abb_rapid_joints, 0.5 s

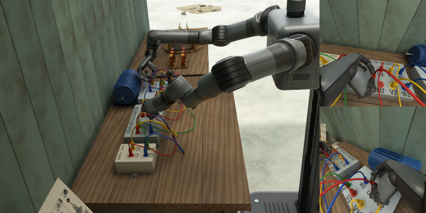R joints 51 43 -24 51 95 -80 -11, 671 -267 96, -39 51 -77, 88 46 -14, 0, tips 13 35 107, 25 55 111, 6 45 63, -14 44 55. L joints 81 63 -107 112 21 -35 151, 614 58 96, 14 -63 -77, -91 -38 15, 0, tips 14 -34 108, 25 -56 111, 6 -46 63, -14 -43 56. Torso joints 650. Base. Camera 361 1353 814, 15 -87 -47, -99 -12 -10
T_ROB_R: MoveAbsJ [51.3,42.8,-24.3,50.6,95.3,-79.6,-11.1], vmax, fine, tool0;
T_ROB_R: g_MoveTo 0.0;
T_ROB_R: Set_thumb [13.5,35.2,107.1];
T_ROB_R: Set_index [24.6,54.9,110.5];
T_ROB_R: Set_middle [5.6,45.3,63.0];
T_ROB_R: Set_ring [-13.6,43.6,55.5];
T_ROB_L: MoveAbsJ [81.4,62.9,-107.2,112.3,21.4,-35.0,151.0], vmax, fine, tool0;
T_ROB_L: g_MoveTo 0.0;
T_ROB_L: Set_thumb [14.2,-34.3,107.8];
T_ROB_L: Set_index [24.7,-55.9,110.9];
T_ROB_L: Set_middle [5.6,-45.7,62.8];
T_ROB_L: Set_ring [-13.6,-43.3,56.0];
Set_torso [650.4];
Set_base [0.0,0.0,0.0];

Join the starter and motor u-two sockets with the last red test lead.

T_ROB_R: MoveAbsJ [52.0,45.2,-24.5,54.1,96.7,-80.8,-7.8], vmax, fine, tool0;
T_ROB_R: Set_thumb [19.1,46.9,102.0];
T_ROB_R: Set_index [23.6,41.9,102.1];
T_ROB_R: Set_middle [5.6,45.3,63.1];
T_ROB_R: Set_ring [-13.6,43.7,55.4];
T_ROB_L: MoveAbsJ [85.4,65.1,-107.3,115.2,26.5,-35.7,148.2], vmax, fine, tool0;
T_ROB_L: Set_thumb [19.4,-48.2,100.9];
T_ROB_L: Set_index [23.7,-42.1,101.6];
T_ROB_L: Set_middle [5.6,-45.7,62.9];
T_ROB_L: Set_ring [-13.6,-42.9,55.8];
Set_torso [622.4];
